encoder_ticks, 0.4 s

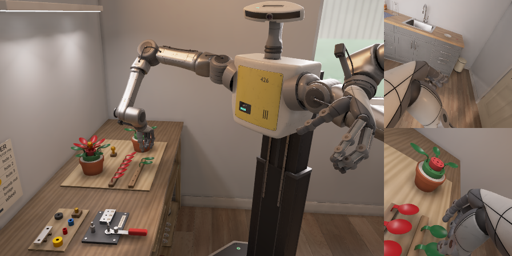R joints 74 85 -118 103 -93 75 -4, 341 -519 130, 2 2 -100, -81 -58 -3, 22, tips 14 25 135, 25 79 136, 6 48 125, -11 70 132. L joints 1 75 49 130 -113 100 -72, 457 451 547, 68 -37 -63, -37 -92 13, 104, tips 9 10 133, 25 -112 135, 6 -113 135, -11 -113 131. Torso joints 828. Base. Camera 986 729 785, -56 -74 -37, -80 60 2
2887,3016,705,3224,985,2904,2007,22,14,25,135,25,79,136,6,48,125,-11,70,132,2063,2903,2602,3527,761,3188,1231,104,9,10,133,25,-112,135,6,-113,135,-11,-113,131,828,0,0,2048

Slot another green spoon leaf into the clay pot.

2883,2953,681,3275,851,2880,1997,22,14,26,135,25,79,136,6,48,125,-11,70,132,2060,2898,2602,3530,758,3186,1230,104,9,10,133,25,-112,135,6,-113,135,-11,-113,131,831,0,0,2048
